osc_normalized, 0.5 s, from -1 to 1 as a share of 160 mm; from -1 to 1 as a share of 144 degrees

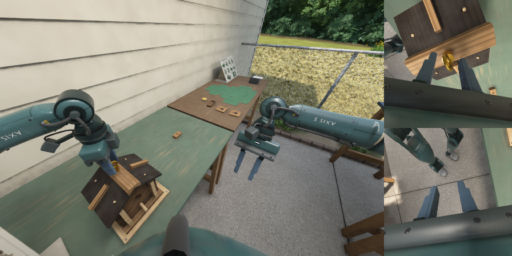R 333 -192 224, -38 33 -86, 65 76 0, 34. L 385 222 240, 1 0 -100, 98 22 1, 40. Base. Head -5 38. Camera 115 -8 584, 78 -7 -62, -9 -100 0

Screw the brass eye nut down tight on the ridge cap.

[0.000, 0.000, 0.000, 0.000, 0.000, 0.000, 0.38, 0.000, 0.000, 0.000, 0.000, 0.000, 0.002, 0.77, 0.000, 0.000, 0.000, 0.000, 0.000]
